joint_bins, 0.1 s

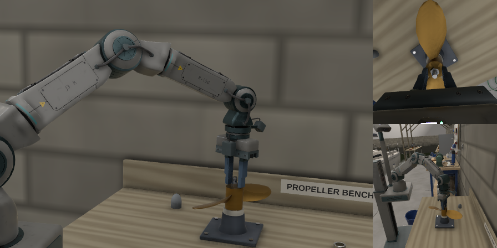R joints 36 53 -23 65 20 66 157, 494 -481 969, -1 1 -100, -59 -80 0, 33. Torso joints 551. Camera -788 -529 1337, 98 14 -17, 15 -99 3

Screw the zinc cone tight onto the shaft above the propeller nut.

127 126 130 125 125 133 118 83 128
